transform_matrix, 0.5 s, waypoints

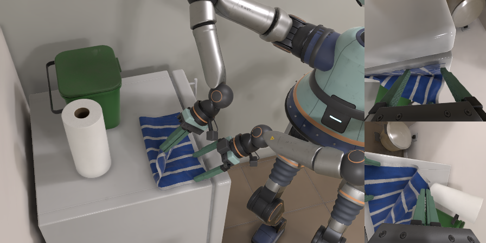R 487 -344 123, 58 -39 -72, 59 -41 70, 2. L 418 -275 20, 51 -60 -62, 76 65 0, 80. Camera 1081 198 1113, -53 -42 -74, -64 77 1
right matrix: 0.560 0.593 0.578 0.487 0.829 -0.406 -0.386 -0.344 0.006 0.695 -0.719 0.123; gripper: 0.002
left matrix: -0.406 0.757 0.512 0.418 0.465 0.654 -0.597 -0.275 -0.787 -0.004 -0.617 0.020; gripper: 0.080

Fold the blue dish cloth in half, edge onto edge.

right matrix: 0.560 0.629 0.539 0.481 0.829 -0.430 -0.359 -0.334 0.006 0.648 -0.762 0.125; gripper: 0.001
left matrix: -0.413 0.756 0.508 0.418 0.465 0.655 -0.596 -0.275 -0.783 -0.010 -0.622 0.016
